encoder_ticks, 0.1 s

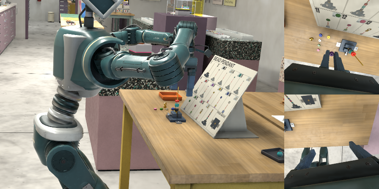R joints 116 78 -89 131 -67 107 -123, 297 -301 1054, 0 -1 -100, 0 -100 1, 110. L joints 97 26 -89 99 -83 93 -116, 439 64 978, -1 0 -100, -17 -99 0, 15. Torso joints 358. Base. Camera -395 -1645 1383, 36 90 -23, 93 -36 6
3371,2935,1039,3542,1281,3262,645,110,3154,2342,1031,3174,1107,3103,723,15,358,0,0,2048

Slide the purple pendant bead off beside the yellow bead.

3370,2935,1039,3542,1281,3262,645,110,3096,2371,996,3193,1045,3051,709,10,358,0,0,2048
